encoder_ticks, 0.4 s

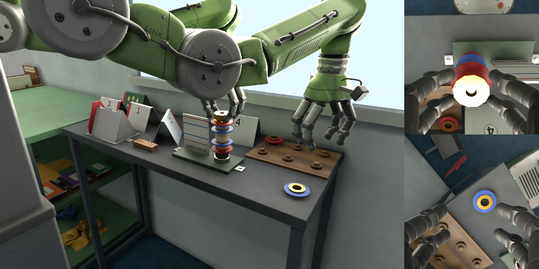R joints 21 -30 83 55 128 138 -42, 431 -331 135, 0 0 -100, -85 52 0, 58, tips 19 -37 147, 18 37 147, -18 37 147, -18 -37 147. L joints -39 -17 86 36 48 -132 -2, 414 -70 148, 0 0 -100, -3 100 0, 41, tips 19 28 146, 18 -28 146, -18 -29 146, -18 28 147. Torso joints 810. Base. Camera -160 -495 384, 70 61 -38, 65 -76 -3
2286,1709,2988,2674,3499,3620,1569,58,19,-37,147,18,37,147,-18,37,147,-18,-37,147,1608,1858,3022,2454,2598,549,2030,41,19,28,146,18,-28,146,-18,-29,146,-18,28,147,810,0,0,2048

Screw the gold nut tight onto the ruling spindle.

2286,1709,2990,2674,3497,3622,1568,58,19,-37,147,18,37,147,-18,37,147,-18,-38,147,1608,1852,3051,2419,2585,567,2242,28,19,21,146,18,-20,146,-18,-22,146,-18,21,146,809,0,0,2048
